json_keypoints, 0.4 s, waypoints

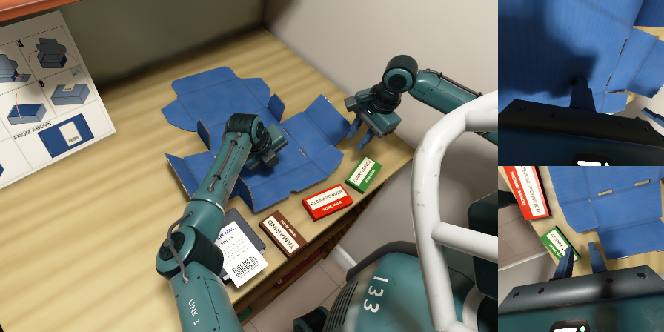R 441 -338 92, 2 9 -100, 100 2 2, 29. L 519 -154 17, 1 -53 -84, 0 -84 53, 0. Base. Camera 113 269 758, 45 -39 -80, -50 -85 13
{"right": {"points": [439.2, -348.1, 211.5, 417.0, -337.9, 91.6, 465.5, -337.1, 92.5]}, "left": {"points": [517.3, -90.3, 118.1, 518.6, -162.9, 22.0, 518.6, -146.0, 11.3]}, "base": [0.0, 0.0, 0.000]}

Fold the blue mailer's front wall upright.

{"right": {"points": [445.2, -350.8, 167.6, 431.9, -339.9, 48.0, 459.9, -339.2, 48.2]}, "left": {"points": [517.7, -89.8, 111.2, 518.7, -162.2, 14.9, 518.7, -143.9, 3.5]}, "base": [0.0, -0.1, 0.000]}
